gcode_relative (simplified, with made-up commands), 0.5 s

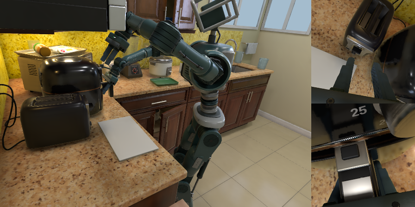R 640 0 99, 44 36 -82, 63 -78 0, 36. L 521 243 354, 46 33 -82, 73 -66 15, 31. Base. Camera 215 1058 549, 7 -90 -42, -99 -11 8

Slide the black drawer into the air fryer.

T1 G91 G1 X0.0 Y0.0 Z0.0 A0.0 B0.0 C0.0 S25.8
T2 G91 G1 X98.9 Y-62.4 Z2.5 A8.9 B-4.1 C-12.8 S30.8
